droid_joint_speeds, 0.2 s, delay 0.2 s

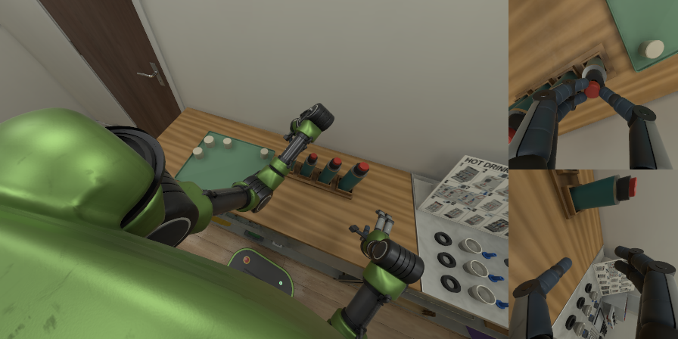R joints 6 -20 143 0 -100 0, 462 -258 192, 89 -8 -46, 46 -5 89, 62, tips 0 -40 146, 12 39 147, -12 39 147. L joints -15 32 90 -39 -108 -119, 634 134 195, -1 -3 -100, 46 88 -4, 15, tips 0 17 145, 12 -15 147, -12 -16 146. Torso joints 628. Base. Head 31 58. Camera 93 35 820, 46 27 -84, 51 -86 0

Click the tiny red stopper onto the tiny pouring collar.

[0.00, 0.00, 0.00, 0.00, 0.00, 0.00, 0.50, 0.000, 0.000, 0.000, 0.000, 0.000, 0.000, 0.000, 0.000, 0.000, -0.01, -0.02, -0.03, 0.01, 0.03, 0.04, 1.00, 0.000, 0.000, 0.000, 0.000, 0.000, 0.000, 0.000, 0.000, 0.000, 0.000, 0.000, 0.000, 0.00, 0.00, 0.00]
